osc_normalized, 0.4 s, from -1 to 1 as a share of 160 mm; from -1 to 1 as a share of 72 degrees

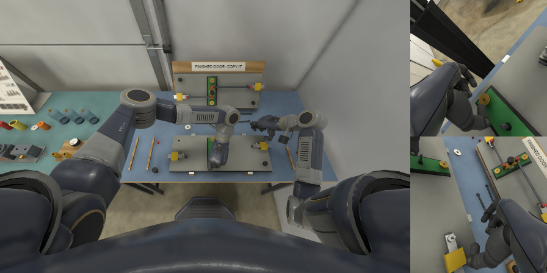R 446 -266 107, 0 0 -100, 70 71 0, 27, tips 16 18 107, 16 76 107, 7 44 74, -10 40 66, -21 39 59. L 323 -40 73, 0 0 -100, 95 -31 0, 22, tips 17 -21 107, 17 -73 108, 7 -43 74, -10 -41 65, -22 -40 58. Base. Head 0 60. Camera 100 -3 692, 50 0 -87, 0 -100 0

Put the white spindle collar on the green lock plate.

[0.129, 0.419, -0.062, 0.014, 0.024, 0.038, 0.43, 0.000, 0.000, 0.000, 0.000, 0.000, 0.000, 0.000, 0.000, 0.000, 0.000, 0.000, 0.000, 0.000, 0.000, 0.000, 0.079, 0.428, 0.097, -0.033, -0.008, 0.356, 0.54, 0.000, 0.000, 0.000, 0.000, 0.000, 0.000, 0.000, 0.000, 0.000, 0.000, 0.007, 0.001, 0.003, 0.003, 0.007, 0.000, 0.000, 0.000, 0.000, 0.000]
